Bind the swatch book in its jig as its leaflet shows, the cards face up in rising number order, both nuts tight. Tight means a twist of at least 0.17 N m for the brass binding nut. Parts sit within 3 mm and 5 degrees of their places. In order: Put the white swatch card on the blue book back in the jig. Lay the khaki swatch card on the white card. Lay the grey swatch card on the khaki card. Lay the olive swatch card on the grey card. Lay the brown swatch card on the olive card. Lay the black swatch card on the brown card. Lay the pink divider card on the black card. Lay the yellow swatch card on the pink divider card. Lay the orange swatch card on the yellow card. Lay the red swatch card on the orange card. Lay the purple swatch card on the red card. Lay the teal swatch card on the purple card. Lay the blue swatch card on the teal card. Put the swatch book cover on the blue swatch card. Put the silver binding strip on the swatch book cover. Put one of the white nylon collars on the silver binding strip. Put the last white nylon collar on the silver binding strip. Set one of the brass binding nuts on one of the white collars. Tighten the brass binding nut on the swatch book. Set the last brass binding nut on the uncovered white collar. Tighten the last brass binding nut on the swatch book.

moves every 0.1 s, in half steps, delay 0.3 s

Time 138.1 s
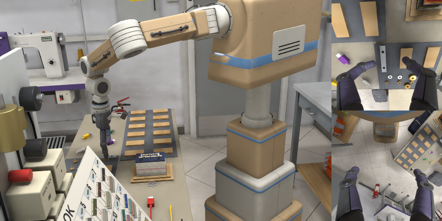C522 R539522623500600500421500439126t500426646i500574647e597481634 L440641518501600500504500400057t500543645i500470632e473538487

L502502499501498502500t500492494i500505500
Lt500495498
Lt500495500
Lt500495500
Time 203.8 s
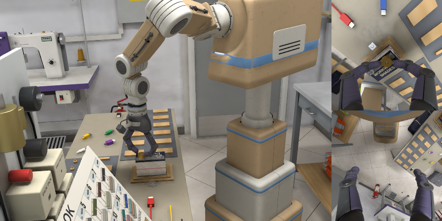C522 R540522623500600500421500439126t500426646i500574647e597480634 L474632489500600500414500551028t500523630i500478631e503521467

L504496500500388500500
L503498501500388500500e505514497
L503498501500390500500
L503496501500386500500e506516494
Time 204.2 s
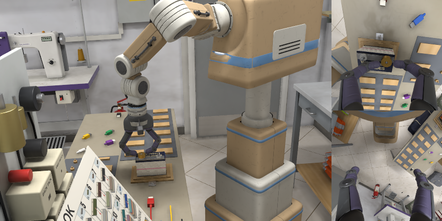C522 R540522623500600500421500439126t500426646i500574647e597480634 L474632489500600500405500470027t500522630i500478631e505523465

L502496499500386500500
L502498499500388500500e504514495
L503498501500390500500
L503496501500388500500e507516496
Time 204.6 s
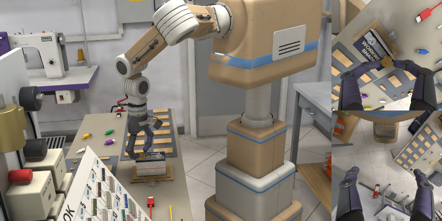C522 R540522623500600500421500439126t500426646i500574647e597480634 L474632489500600500458500409027t500522630i500478631e507526464

L504496500500390500500
L504496500500386500500
L502496499500394500500e505516497
L502498499500432500500
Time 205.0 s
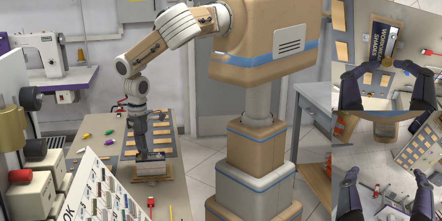C522 R540522623500600500421500439126t500426646i500574647e597480634 L474632489500600500539500408027t500522630i500478631e508529464

hold
L503498501500496500500
hold
L503496501
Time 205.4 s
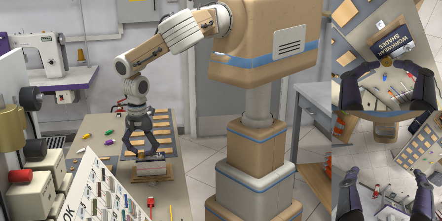C522 R540522623500600500421500439126t500426646i500574647e597480634 L474632489500600499589500455027t500522630i500478631e510532463

Lt500496500i500505500
L503496501501502502500
L503496501t500496500i500505500
L504496500500504500500t500497500i500504500
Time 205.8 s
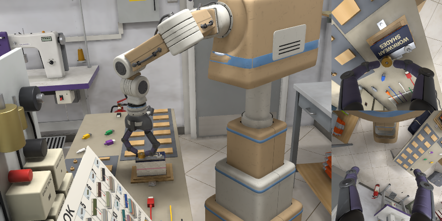C522 R540522623500600500421500439126t500426646i500574647e597480634 L474632489500600499590499456027t500522630i500478631e510532463

L502496499500508500500t500502500i500501499
L502496499500520500500t500500499i500504498
L503498501501536502500t500498498i500507496
L504498500500568500500t500494497i500510495
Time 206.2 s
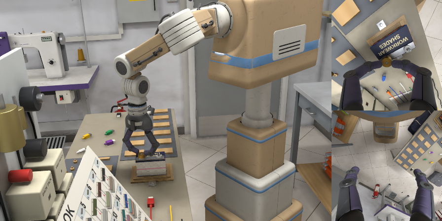C522 R540522623500600500421500439126t500426646i500574647e597480634 L474632489500600500589500454018t500518630i500483631e510531463

L504496500500596500500i500510496e492490502
Re496502498 L503496498500608500500
L502498499500612500500
L503498501500612500500
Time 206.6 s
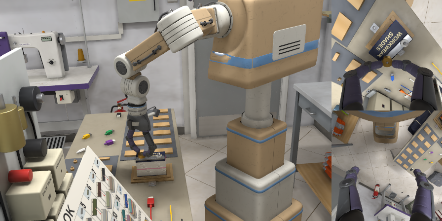C522 R540522623500600500421500439126t500426646i500574647e597480634 L474632489500600500565500424018t500519630i500484630e509530463

L502498499500610500500
L502498499500610500500e492490502
L502498499500612500500
L503498501500612500500
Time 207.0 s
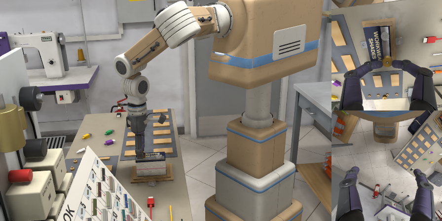C522 R540522623500600500421500439126t500426646i500574647e597480634 L474632489500600500488500401018t500519630i500484631e508527464

L503498501500610500500e490488506
L503498501501612502500
L501498502501612502500
L501498502500612500500e490492503
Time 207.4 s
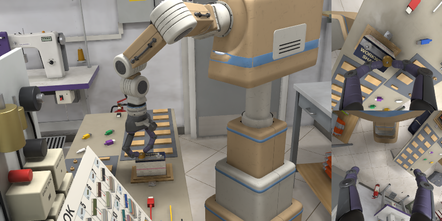C522 R540522623500600500421500439126t500426646i500574647e597480634 L474632489501600500419501441018t500519630i500484631e505524465

L501498502500612500500
L501498502500612500500
L501498502501610502500e491490508
L501498502501614502500
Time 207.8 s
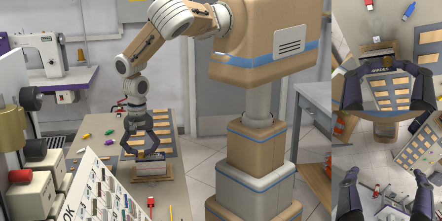C522 R540522623500600500421500439126t500426646i500574647e597480634 L474632489501600500402501520018t500519630i500484631e504522466

L503498501500610500500e493494504
L504498502500612500500
L504498502500612500500
L504498502500612500500e493492504
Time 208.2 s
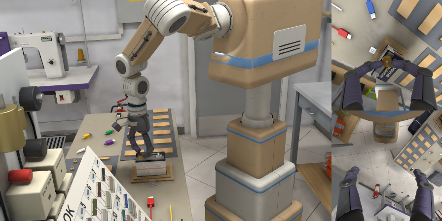C522 R540522623500600500421500439126t500426646i500574647e597480634 L474632489500600499448501585018t500518630i500484631e502519468

L504498502500604500500
L504498502502566499500
L504498502502524499500
hold
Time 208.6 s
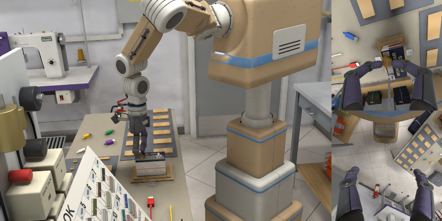C522 R540522623500600500421500439126t500426646i500574647e597480634 L474632489500600499527501596018t500518630i500484631e500517469

hold
L505498501501494502500t500496498i500508496
L505498501500490500500t500499500i500503499
L503498501500480500500t500501500i500499500
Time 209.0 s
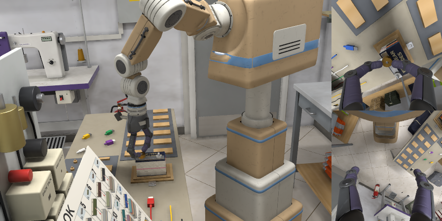C522 R540522623500600500421500439126t500426646i500574647e597480634 L474632489500600499546501589018t500518630i500484631e499516470

L503498501500466500500t500504500i500497500
L503498501500438500500t500506500i500494500
L504496500500410500500t500505500i500492500e508512493
L504496500500396500500i500495500
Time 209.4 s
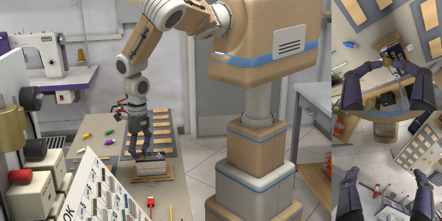C522 R540522623500600500421500439126t500426646i500574647e597480634 L474632489500600499536501593019t500519630i500483631e499517470

L503498498500396500500
L502500499500392500500e504514495
L503500501500394500500
L503500498500396500500e506516494
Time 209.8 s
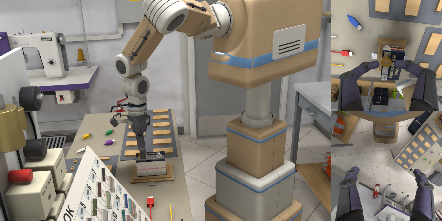C522 R540522623500600500421500439126t500426646i500574647e597480634 L474632489500600499472501596031t500524630i500476631e501518469

L502500499500402500500
L503504501498438501500
L503506501498478501500
L503502501500496500500
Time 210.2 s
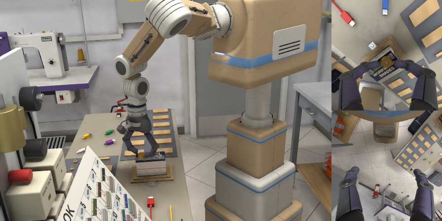C522 R540522623500600500421500439126t500426646i500574647e597480634 L474633489501600500412500548032t500525630i500476631e502521467

hold
hold
hold
Lt500487500i500512499
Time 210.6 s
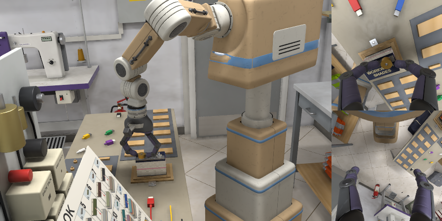C522 R540522623500600500421500439126t500426646i500574647e597480634 L474634489501600500405501531032t500525630i500476631e502522467

L503498498t500495498i500507497
Lt500496500i500504500
L503498498501500502500t500499498i500506497
Lt500492496i500515493
Lt500486491i500523485
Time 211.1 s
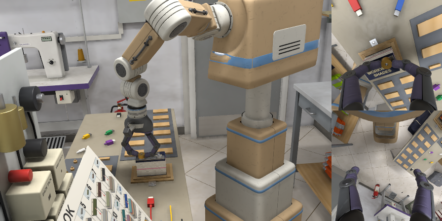C522 R540522623500600500421500439126t500426646i500574647e597480634 L474634489501600500405501532021t500519630i500482630e502522467

L502496499500502500500t500485491i500523485
Lt500484491i500525485
L503496501500510500500
L503496501500520500500
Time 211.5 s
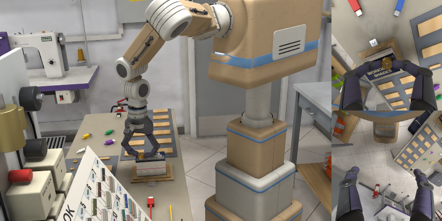C522 R540522623500600500421500439126t500426646i500574647e597480634 L474634489500600500405500532018t500518629i500483630e503522467

L503496501500532500500i500525484e498502501
L503496501501544502500
L503498501501550502500
L503498501500548500500
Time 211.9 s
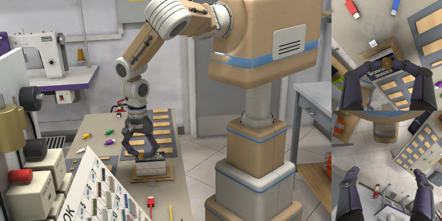C522 R540522623500600500421500439126t500426646i500574647e597480634 L474634489500600500409500541018t500518629i500483630e502522467

L503496501500548500500
L503496501500550500500
L503498501501550502500e497500502
L503498501501548502500
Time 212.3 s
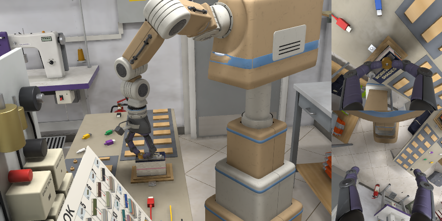C522 R540522623500600500421500439126t500426646i500574647e597481634 L474634489500600500429500570018t500518629i500483630e502521468

L503496501500550500500
L503496501500548500500
L503498501500536500500
L503498501500522500500e501504497
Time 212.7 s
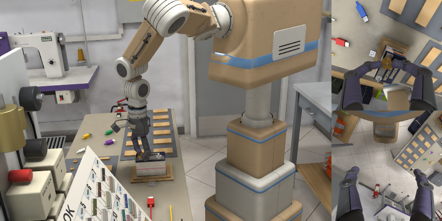C522 R540522623500600500421500439126t500426646i500574647e597481634 L474634489500600500459500591018t500518630i500483630e501520468

L503496501500518500500
L503498501501518502500
L503498501501518502500
L503496501500516500500
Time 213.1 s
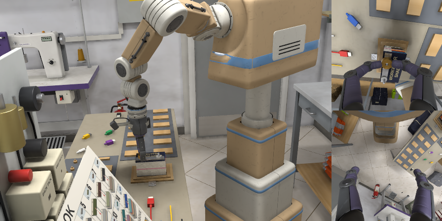C522 R540522623500600500421500439126t500426646i500574647e597480634 L474634489500600500482500598018t500518630i500483630e500519469

L503498501500516500500
L503498501500518500500
L503496501500518500500
L503498501500518500500
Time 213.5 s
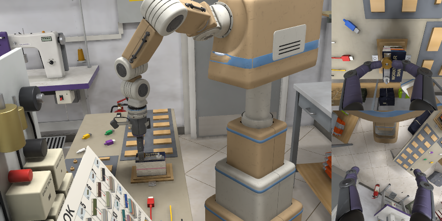C522 R540522623500600500421500439126t500426646i500574647e597480634 L474634489500600500494500600018t500518630i500483630e500519469

L503498501501518502500
L503496501501518502500
L503498501500518500500
L503498501500518500500
